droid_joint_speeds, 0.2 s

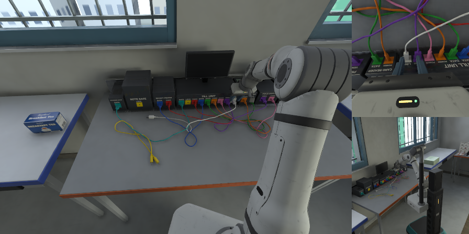R joints -3 33 90 12 38 -28, 714 58 81, 33 14 -93, -38 93 0, 31. Torso joints 391. Base. Head 17 46. Camera 2 174 604, 66 21 -72, 30 -95 0

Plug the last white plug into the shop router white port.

[-0.31, -0.33, 0.38, 0.00, -0.01, -0.06, 0.69, -0.001, 0.000, 0.000, 0.00, 0.00, 0.00]
